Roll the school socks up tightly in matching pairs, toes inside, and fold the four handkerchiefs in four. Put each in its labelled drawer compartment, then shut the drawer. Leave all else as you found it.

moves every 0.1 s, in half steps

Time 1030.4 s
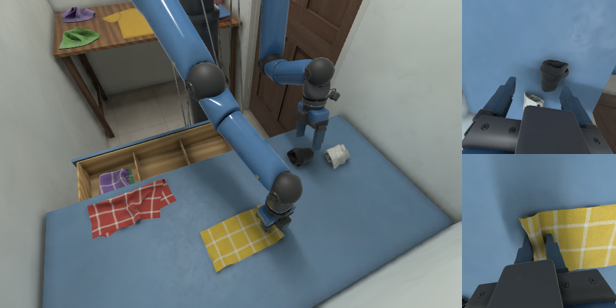C553 R534673311500600499413500451026e487585369 L568643371509596474468528591080e543622455

R491510500500500500490
R489510500500500500490
R492510499502500501494
R490510498502500501493
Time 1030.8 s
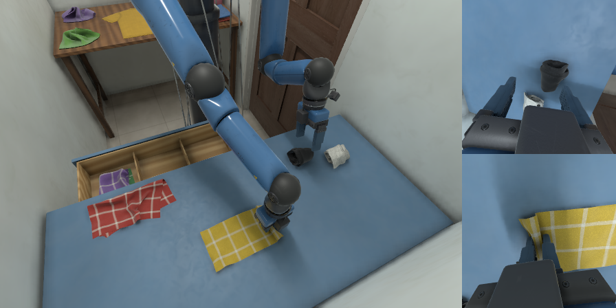C553 R533673310500600499413500451015e486586369 L568643371509596474469528591080e543622455

R490510498
R491510500500500500494
R491512500
R489512500
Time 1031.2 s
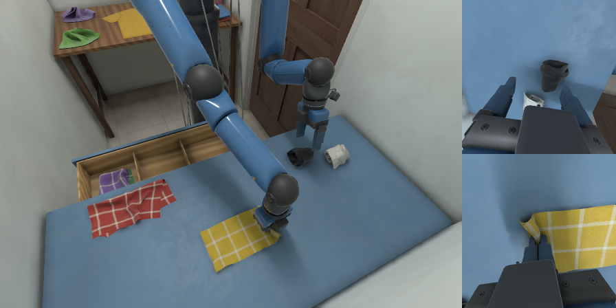C553 R532673310500600499413500451007e485587369 L568643371509596474468528591080e543622455

R488512497
R490512498
hold
R493510501
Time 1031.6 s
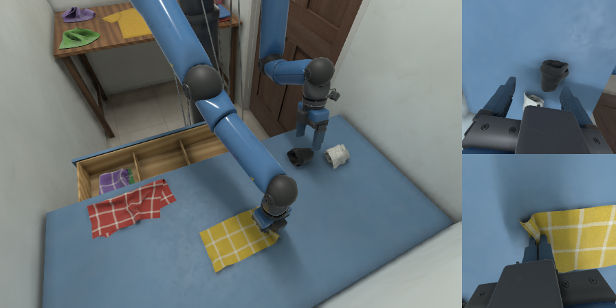C553 R531673309500600499413500451007e485587369 L568643371509596474469528591080e543622455

hold
R495512502
R495512502
hold
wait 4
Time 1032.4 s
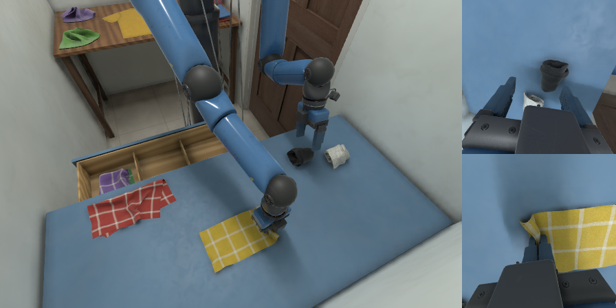C553 R531673309500600499413500451007e485587369 L568643371509596474469528591080e543622455

R497500501
R495500502502502501500
R496496500
R497490501500502500500
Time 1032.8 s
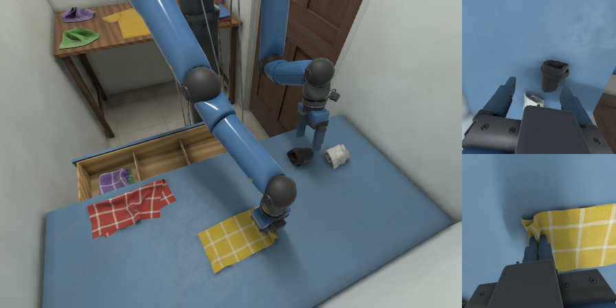C553 R530672309500600500413500451006e484588370 L568644371509596474469528591080e543623455

R499488502500502500490
R502488501500502500500
R500492500
hold
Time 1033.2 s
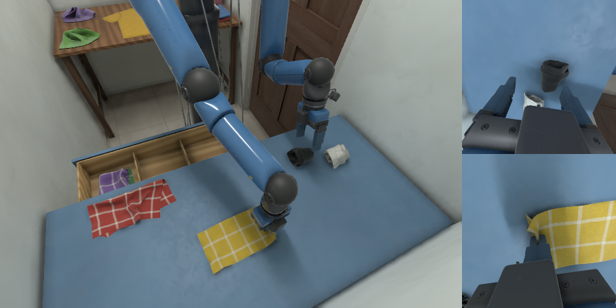C553 R530670310500600500412500453003e483590370 L568643371509596474469528591080e543622455

hold
hold
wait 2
R500496500
R498492499
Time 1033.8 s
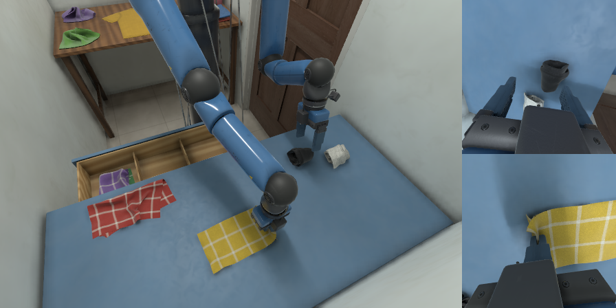C553 R530670309500600500412500453003e483590371 L568643371509596474469528591080e543622455

R496486500500502500500
R496482500
R496478500
R496476498
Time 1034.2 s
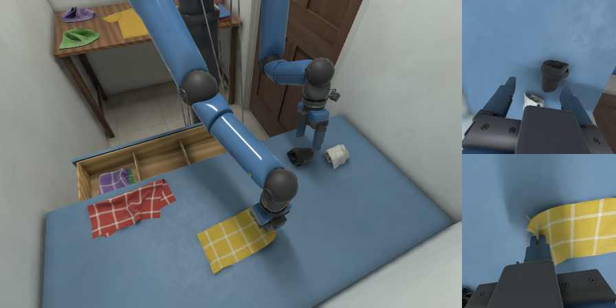C553 R529665309500600500412500453003e482592372 L568644371509596474469528591080e543622455

R495478498500502500500
R495482498
R496486500
R497490501
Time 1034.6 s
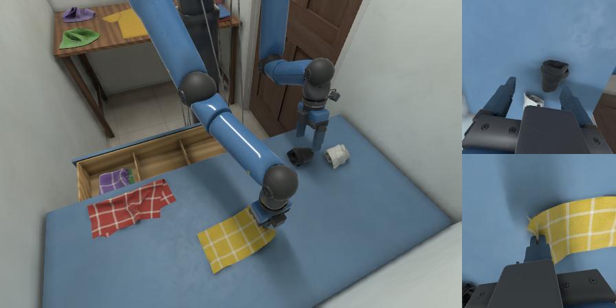C553 R528662309500600500411500454003e481593373 L568644371509596474469528591080e543622455

R500494500
hold
hold
hold
R496496498500502500500 L503506503505500502503
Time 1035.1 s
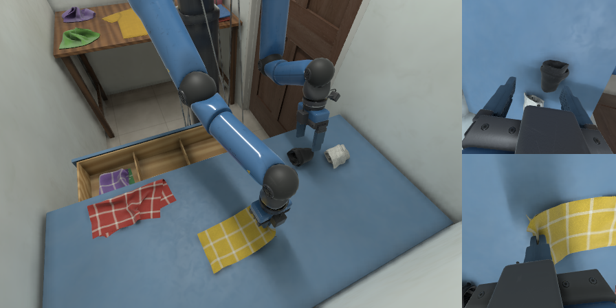C553 R528661309500600500411500454003e481593373 L568644371509596474469528591080e543622455

R492492499 L505514509511500505505
R489490500500504500500 L508522512515500505500
R487488499 L509530513521500507508
R486486498500504500500 L509536513525500509500
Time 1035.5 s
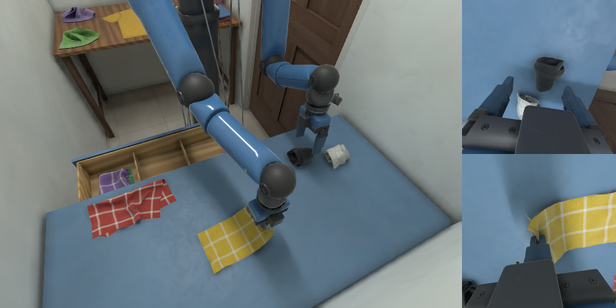C553 R527659309500600500410500456003e479595373 L569648373506598483468518593088e545622452

R484486497 L506538511523500508500
R485486495500502500500 L501540507513500506500
R486486498 L499540502
R486488498 L499542502
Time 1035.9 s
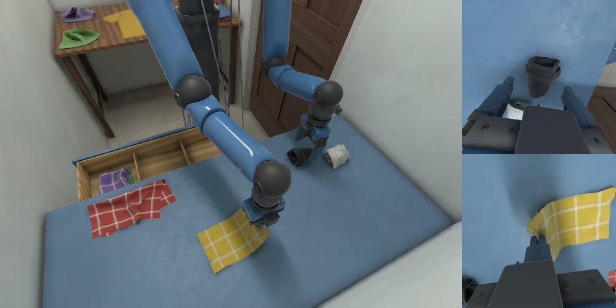C553 R523656308500600500409500458003e477597374 L571658375501600497467503594088e546621449

R486488498 L500540500
R487490499 L500538500
R492492499 L500536500
R494494499 L500528500
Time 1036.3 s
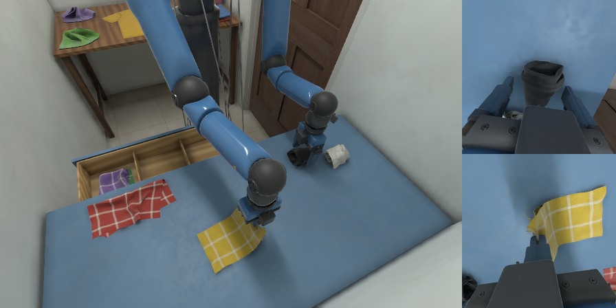C553 R520654307500600500409500458003e476598374 L571667375501600497467504594088e545622451

R494496499 L499518502
L499510502
hold
hold
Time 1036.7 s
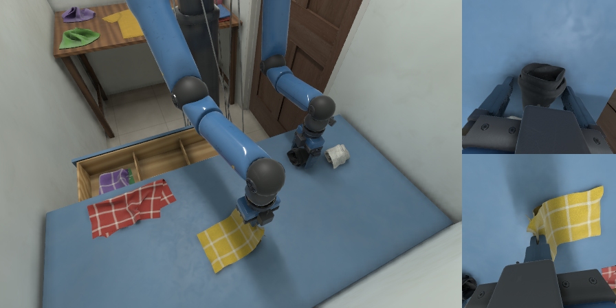C553 R519653307500600500409500458003e475598374 L570669375501600496467504594088e545622452

hold
hold
L500498500500500500488
hold
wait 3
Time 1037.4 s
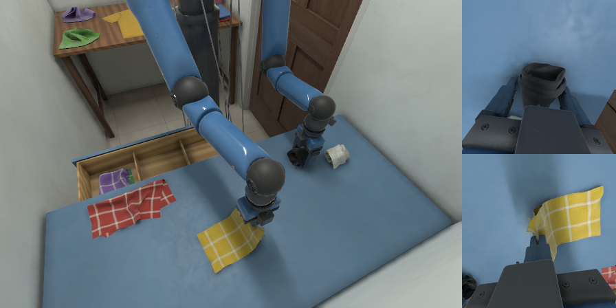C553 R519653307500600500409500458003e475598374 L570669375501600496467504594076e545622452

hold
L500500500500500500488
hold
L500500500500500500490
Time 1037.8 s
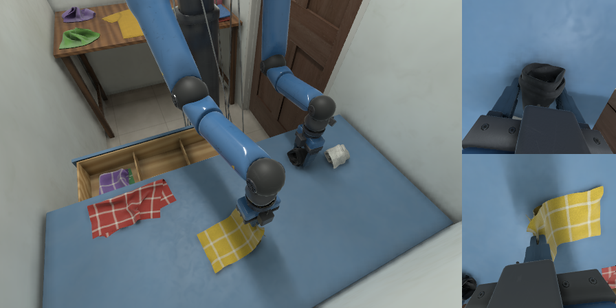C553 R519653307500600500409500458003e475598374 L571669375501600496467504594064e545622452

hold
hold
hold
L500498500500500500490
L500498500500500500490
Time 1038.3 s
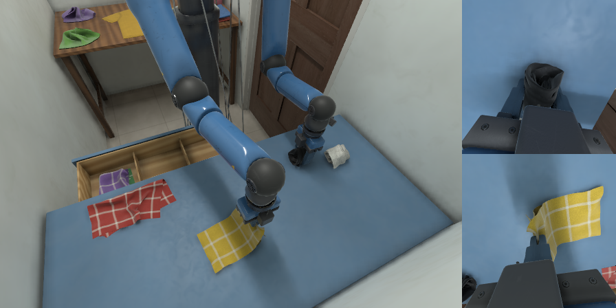C553 R519653307500600500409500458003e475598374 L571669375501600496467504594044e545622452

hold
hold
L499500502500500500493
hold
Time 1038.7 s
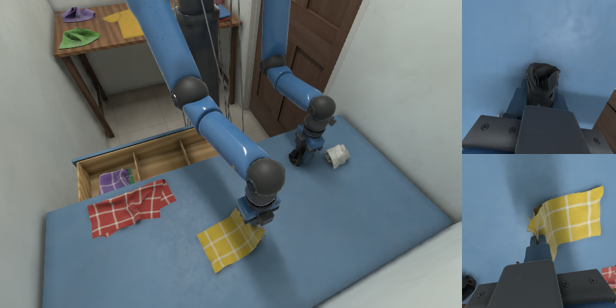C553 R519653307500600500409500458003e475598374 L571669375501600496467504594037e545622452

hold
hold
L500500500500500500494
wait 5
L500500500500500500503
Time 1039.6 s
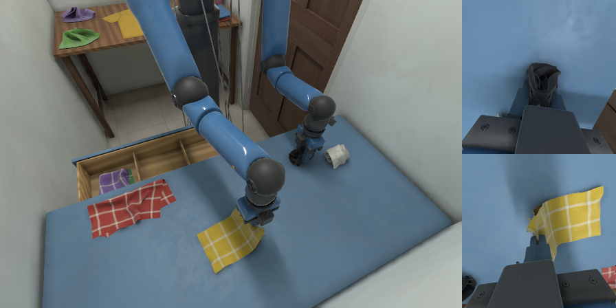C553 R519653307500600500409500458003e475598374 L571669375501600496467504594031e545622452

hold
hold
hold
L500500500500500500497
hold
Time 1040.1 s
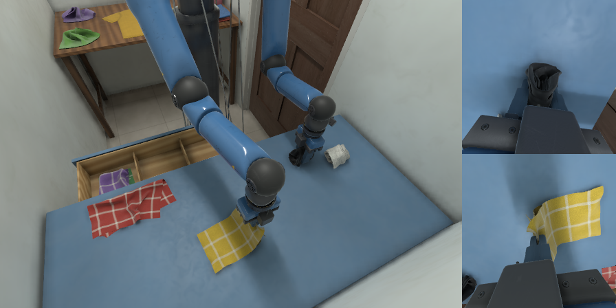C553 R519653307500600500409500458003e475598374 L571669375501600497467504594034e545622452

L500498500500500500508
hold
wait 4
L500500500500500500493
hold
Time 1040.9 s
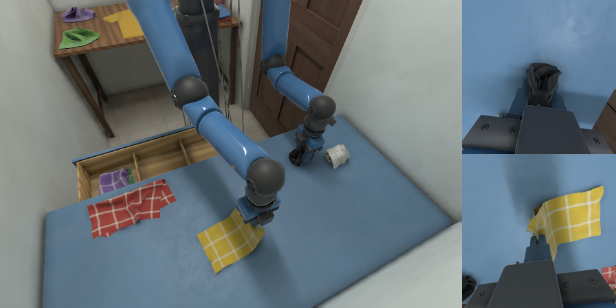C553 R519653307500600500409500458003e475598374 L571669375501600497467503594032e545622452

hold
L499500502500500500504
hold
hold
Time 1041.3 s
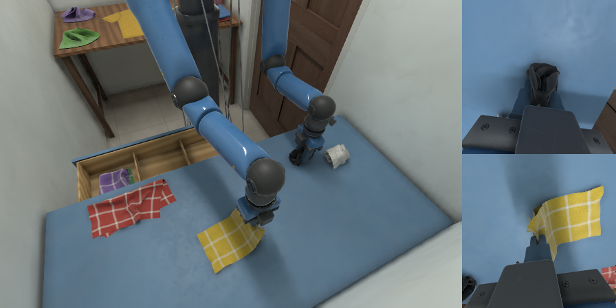C553 R519653307500600500409500458003e475598374 L570669375501600497467503594027e545622452

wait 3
R500498500 L500498500
R500490500e501490498 L500492500e500492500
R500478500e501478498 L500480500e500478500
R500466500e501464498 L500466500e500466500
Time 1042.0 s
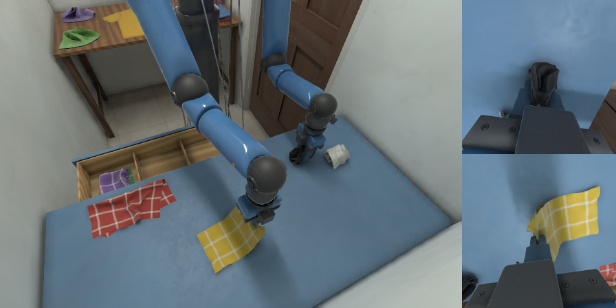C553 R520651307500600500409500458003e475596374 L571667375501600497467503594027e545620452

R499456502e500458500 L500456500e500460500
R499446502e500456500 L500446500e501458498
R499450502e501458498 L500448500e501458498
R500456500e501458498 L500456500e500460500
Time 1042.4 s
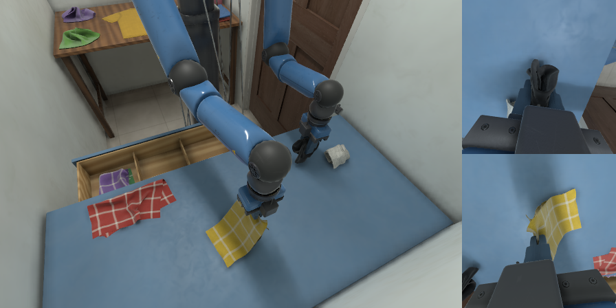C553 R519639307500600500409500458003e475586374 L571655375501600497467503594027e545610451

R500460500e501458498 L500460500e500460500
R500460500e501458498 L500462500e499460502
R500458500e501458498 L497458501e500460500
R499458502e500460500 L497458501e500460500
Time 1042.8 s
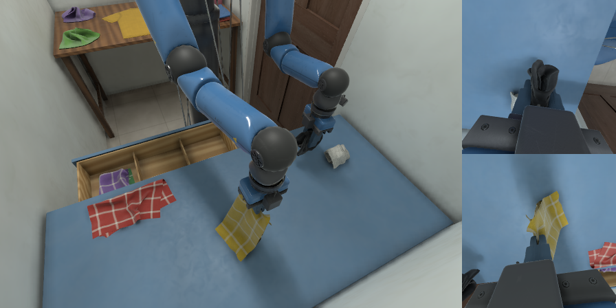C553 R520631307500600500409500458003e475577374 L570647375501600497467503594027e545601451

R499460502e500460500 L500460500e500460500
R500460500e501458498 L500460500e500460500
R500460500e501458498 L500460500e500460500
R500462500e500458500 L500464500e499460502
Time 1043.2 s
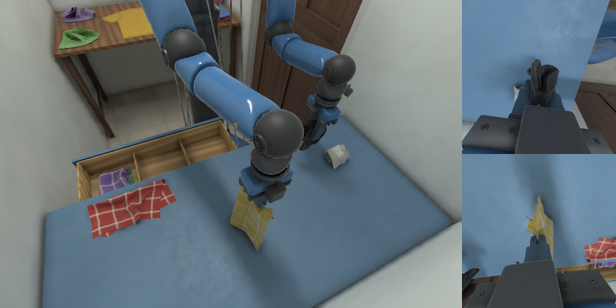C553 R520621307500600500409500458003e475568374 L570637375501600497467503594027e545592451

R500472500e500460500 L500472500e499460502
R499486502e500476500 L499484502e499476502
hold
hold
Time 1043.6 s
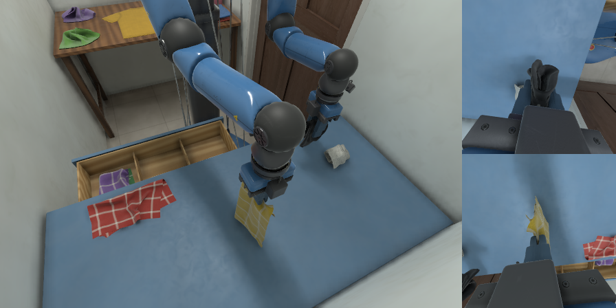C553 R519619307500600500409500458003e475563374 L570634375501600497467503594027e545587452

hold
hold
R500498500
hold
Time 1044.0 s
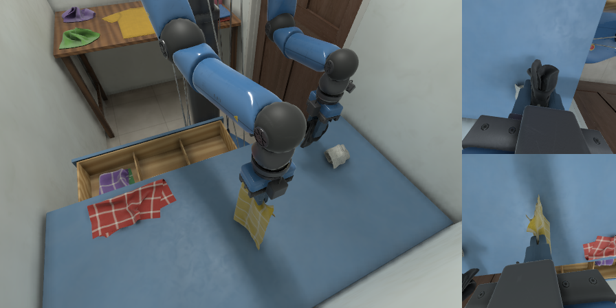C553 R520619307500600500409500458003e475563374 L570634375501600497467503594027e545587452

hold
hold
hold
hold
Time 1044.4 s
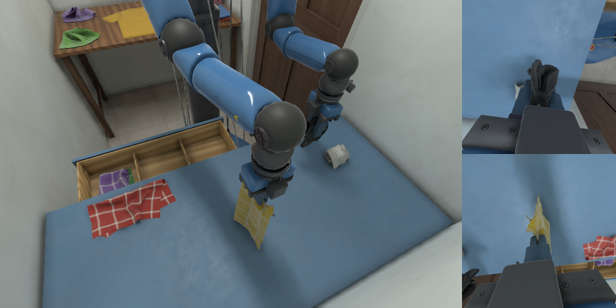C553 R520619307500600500409500458003e475563374 L570634375501600497467503594027e545587452

hold
hold
R492498507 L495500502500496500500
R484498515 L489502506500490500500
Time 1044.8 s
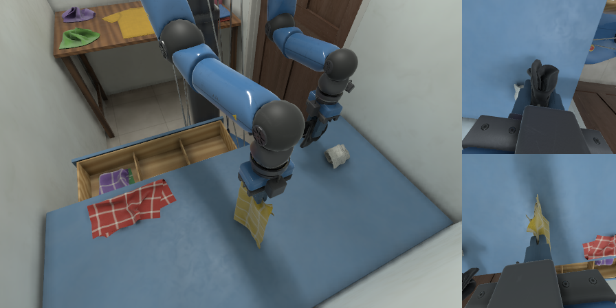C553 R519618308500600500409500458003e475564374 L570634375501600497465503594027e545587452

R477500522498502499500 L481504509500484500500
R469500530496502498500 L475504511500480500500
R464502536496500498500 L470504513500478500500
R461502537496500498500 L468504512500474500500
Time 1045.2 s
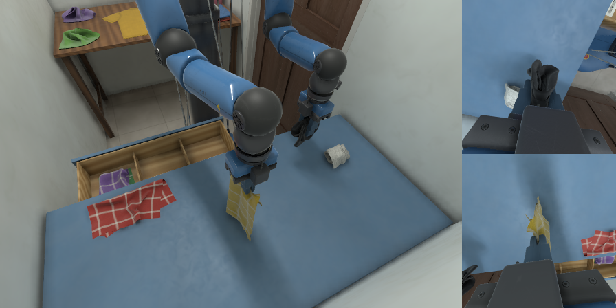C553 R512619315502600497409500458003e469571382 L564635377501600497451503587027e543587455

R461500537496502498500 L466506511500472500500
R460502539496502498500 L466508513500474500500
R460502539496502498500 L466508513501474503500
R460502539496500498500 L464508512501474503500
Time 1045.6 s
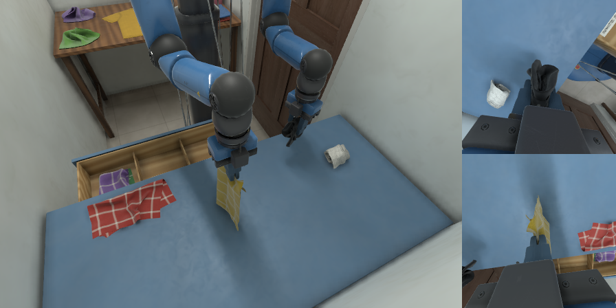C553 R503619324503600493409500459003e461579392 L556637380501600498433503575027e541588459

R460502539496500498500 L464508512500474500500
R460502539496502498500 L465508510500474500500
R460502539 L465508510500474500500
R460502541 L463508510499474502500
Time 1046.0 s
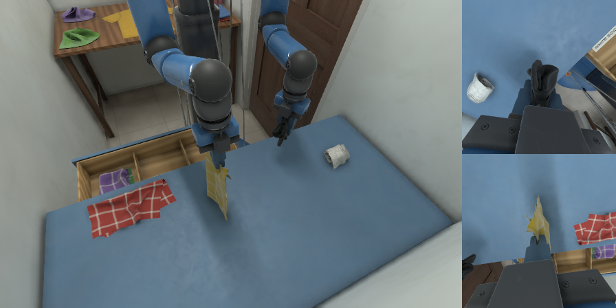C553 R495619331504600491408500460003e454584403 L549639382502600498421503562027e539588463

R459504543 L463508510501474503500
R459504543 L463508510502474501500
R459502543500500500500 L460510511500476500500
R459502543 L461510509499476502500
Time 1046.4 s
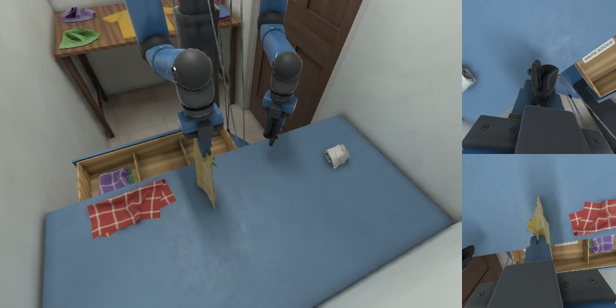C553 R486620341504599491408500460003e447587413 L541641384502600498411502545027e539589465

R456504544 L461510509499474502500
R456504544 L461510509500474500500
R459504543 L459510508502474501500
R460504541 L459512508501474503500
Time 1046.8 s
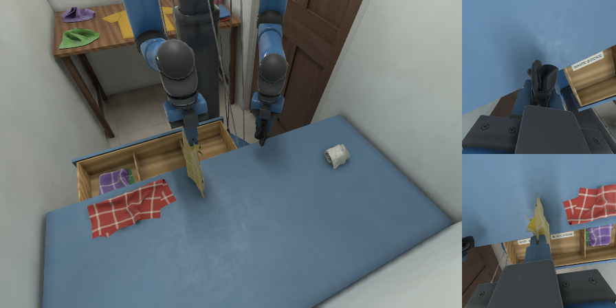C553 R475621352505599491408501460003e441589424 L531644387502600499403502523027e538589466

R462504540 L459512508499476502500
R464504541 L456512509500476500500
R465504539 L456514509500474500500
R466506537 L456516509499474502500
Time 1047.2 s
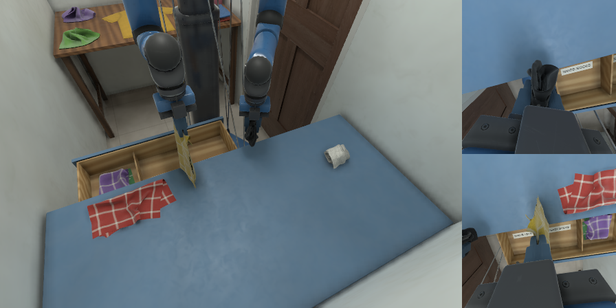C553 R467622361505599491408501460003e436588435 L521647388502600499400502504027e538589467

R469508534501500503500 L456516511501476503500
R472510533505500504500 L453518512501476503500
R472514533507500503500 L452520509499474502500
R473516532505500502500 L454524510500474500500
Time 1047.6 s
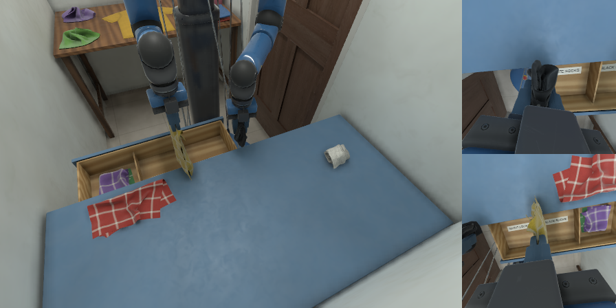C553 R461625369503600495409500459003e434587444 L511652391501600500401501484027e537589467

R475518531505500502500 L451526511500474500500
R476520529507502503500 L451528511499476502500
R480520526505500502500 L454526510499478502500
R483520523505500502500 L458524510501480503500
